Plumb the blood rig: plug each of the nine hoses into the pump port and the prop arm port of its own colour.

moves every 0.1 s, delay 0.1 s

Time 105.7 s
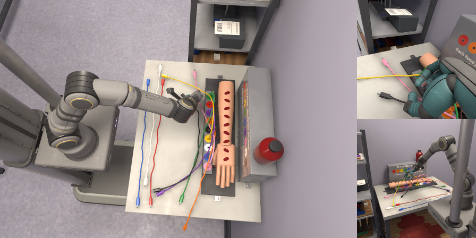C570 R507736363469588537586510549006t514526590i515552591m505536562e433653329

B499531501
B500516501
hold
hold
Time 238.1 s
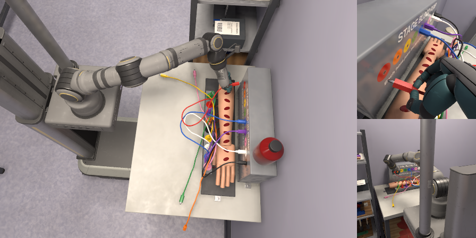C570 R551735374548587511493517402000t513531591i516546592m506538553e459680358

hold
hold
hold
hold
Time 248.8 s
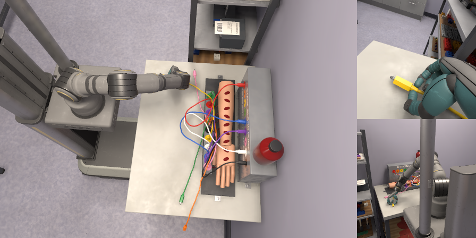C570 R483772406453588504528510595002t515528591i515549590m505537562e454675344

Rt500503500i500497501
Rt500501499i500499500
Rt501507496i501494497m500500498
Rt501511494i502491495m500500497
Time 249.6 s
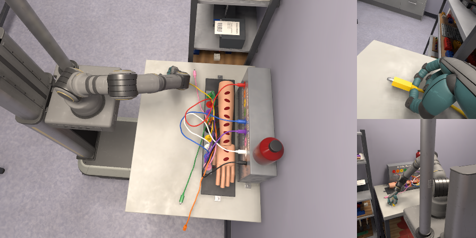C570 R483772406453588504528511595000t515532590i519546590m505537559e454675344

R507486499t501506497i497495498
R507486499t501504499i497497499m500500497
R505490499
Ri501496498m500500498
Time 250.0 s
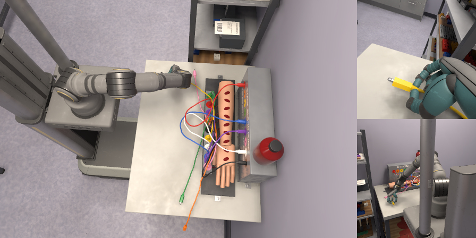C570 R484768405453588504528511595000t514532590i516546591m505537556e453674344

Rt502505498i501495498m500501498
hold
hold
hold
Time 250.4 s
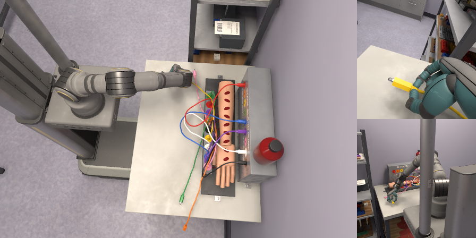C570 R485767405453588504528511595000t514531591i516546592m505538553e453673344

R504486499500507500500
R509471498499515499500
R520454495498529495500
R530446493497540492500
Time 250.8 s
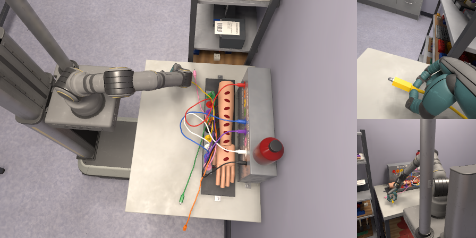C570 R486764405453588507534511593000t514531591i516546592m505538553e451671344

R538441490497550490500
R543439489498554489500
R546441486501555488500t501506497i501495497
R548446483504554487500t501507496i501494496
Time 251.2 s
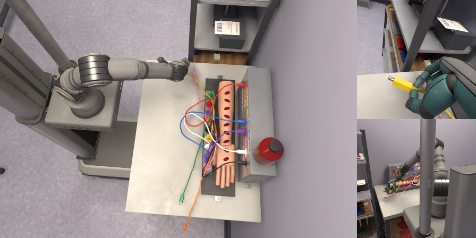C570 R498746403470593523576508564000t514531591i516546592m505538553e436655346

R548453479508554485500t502508496i501493496
R548460475511553483500t502509495i501492495
R545466471511552482500t502510495i502491495
R543471466511553482500t502511494i502490494
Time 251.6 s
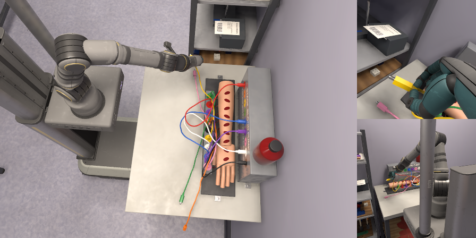C570 R515729398505592538599492508000t514532590i516546591m505538553e424647354

R537475463509554486500e501500518
R532480459508555491500
R527488455508556500500
R525496453510555506500
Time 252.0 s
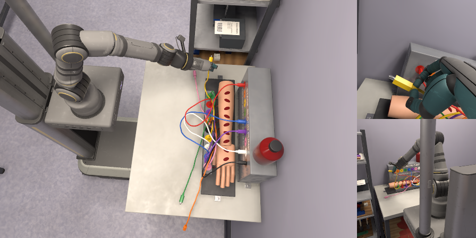C570 R529719386544583533583477448000t514532590i517546591m505538553e423646360

R525505450514554511500
R526512448518551513500
R527517447521548513500
R526520451521543512500
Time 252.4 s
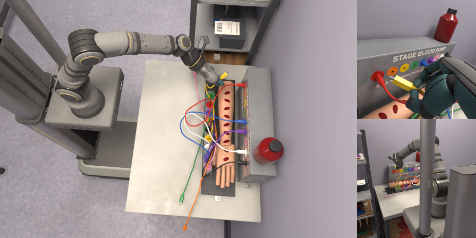C570 R538719369552584515537494407000t514532590i517546591m505538553e434652360

R522524463516532508500
R519528476511520505500
R517531488505510502500
R515531494
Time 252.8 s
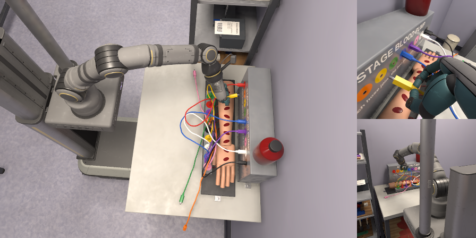C570 R546726355548587512497516401000t514532590i517546591m505538553e448664357

R510523497
R505512499
Rt502509495i501492495
Rt501506497i500495497
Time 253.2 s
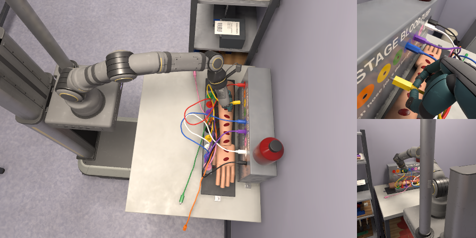C570 R549735354547587512493517402000t514532590i517546591m505538553e453670357

Rt501505498i499496498
hold
hold
hold
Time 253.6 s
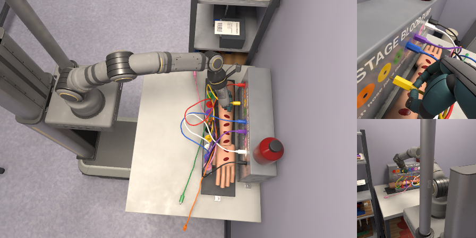C570 R550735354548587512493517402000t514532590i516546592m505538553e453670357

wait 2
R501497499
R502495500
R503493500
R503493501
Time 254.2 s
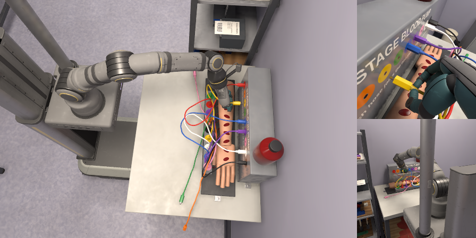C570 R550734354548587512493517402000t514532590i515546592m505538553e453670357

R504494500
R504497500
R505499499
R505500499
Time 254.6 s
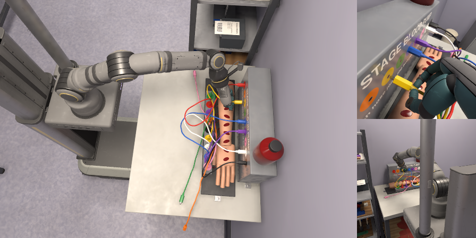C570 R551732354548587512493517402000t514532590i515546592m505538553e454671357

R505501499
R504501499
R504501499t501506497i501494497
Rt502507496i502493496
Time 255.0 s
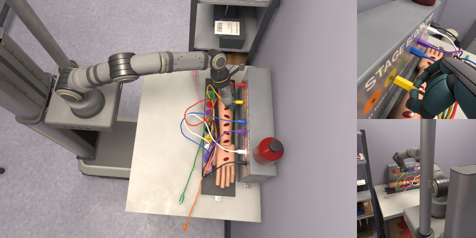C570 R552733354547587512493517402000t514532590i515547592m505538553e455672357

Rt502508496i502492495
Rt502509496i502491495
Rt502510495i501490494
Ri500489494
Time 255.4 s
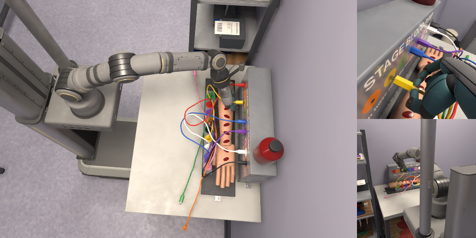C570 R552733354547587512492517402000t514532590i518547592m505538553e455673357

hold
Rt502510495
hold
R500500499
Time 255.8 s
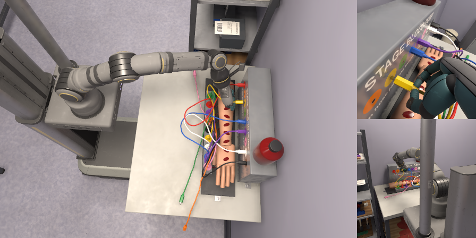C570 R552733354547587512493517402000t513532590i516546592m505538553e455673358

R495500500
R493500500
R493500500
Rt502508497i501493496
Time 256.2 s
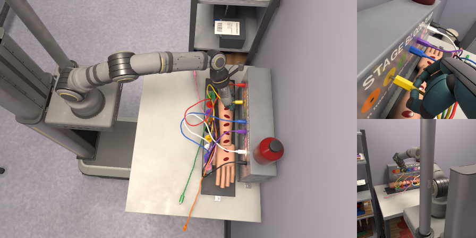C570 R551733354548587512493517402000t514532590i516546592m505538553e454671357

Rt502505498i501495497
hold
hold
R501502498
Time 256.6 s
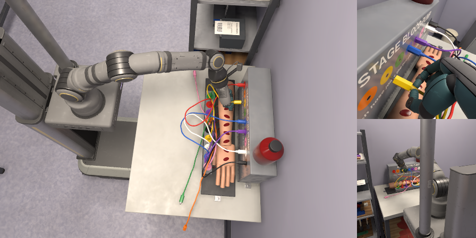C570 R550733354548587512493517402000t514532590i516546592m505538553e453670357

R502504497
R505505497
R507503498
R508499500
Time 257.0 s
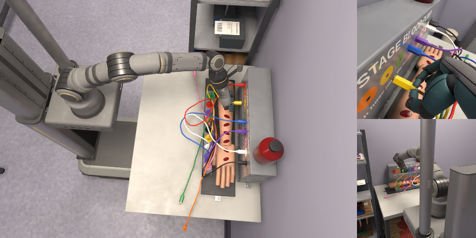C570 R551734354548587512493517402000t514532591i517546592m505538553e454671357

R506495501
R504494501t501506497i500494497
Rt501507497i500493496
Rt502508496i501492495
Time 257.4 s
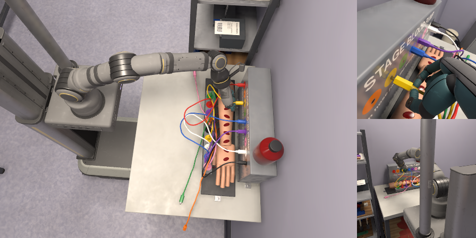C570 R552733354547587512493517402000t514532590i516547592m505538553e455673357

Rt502509495i502491495
Rt502510495i502490494
Rt502511494i502489493
R504500500t503517489i502483488
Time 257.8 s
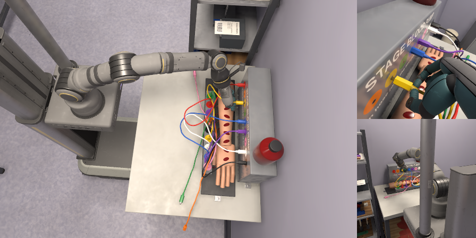C570 R552733354547587512493517402000t514532590i517547592m505538553e455673357

R506500501t505524482i505477481
R508500501t505524481i505477480
R511499501
R512499501i506477480
